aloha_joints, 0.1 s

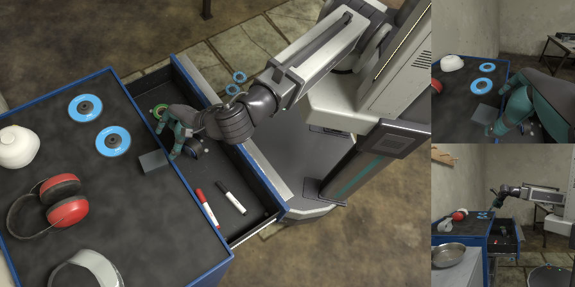R joints -59 98 35 -47 -85 124, 479 424 255, 46 34 -82, 59 -81 -1, 43, tips 15 -10 122, 21 67 123, 5 29 74, -8 26 66, -19 29 67. Torso joints 564. Camera 307 816 1060, 5 -45 -89, -98 -20 5
[-1.028, 1.711, 0.035, -0.813, -1.478, 2.165, 0.46, 0.015, -0.010, 0.122, 0.021, 0.067, 0.123, 0.005, 0.029, 0.074, -0.008, 0.026, 0.066, -0.019, 0.029, 0.067, 0.564]

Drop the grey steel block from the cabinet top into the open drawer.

[-1.033, 1.671, 0.042, -0.828, -1.445, 2.207, 0.46, 0.015, -0.011, 0.122, 0.021, 0.067, 0.123, 0.005, 0.029, 0.074, -0.009, 0.026, 0.068, -0.016, 0.029, 0.064, 0.564]
